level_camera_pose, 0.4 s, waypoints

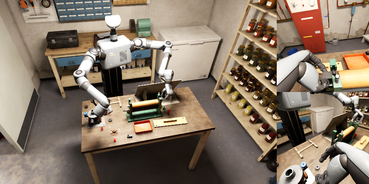R -262 1047 948, -45 83 33, 74 14 66, 19, tips 17 22 123, 26 71 125, 6 44 75, -13 40 66. L 227 1100 1156, -43 89 -12, -48 -11 87, 5, tips 17 -30 123, 25 -59 125, 6 -45 63, -14 -43 56. Base. Camera 1288, 1 66 75, 100 -1 0
R434762487455583533574514566019t500500500i500500500m500500500r500500500 L557775539457589488452489587005t500500500i500500500m500500500r500500500 B500500500

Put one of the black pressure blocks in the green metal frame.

R434762487455583533573514567019 L557778539457590487452490587000t506477492i498523490m500500501r500501501
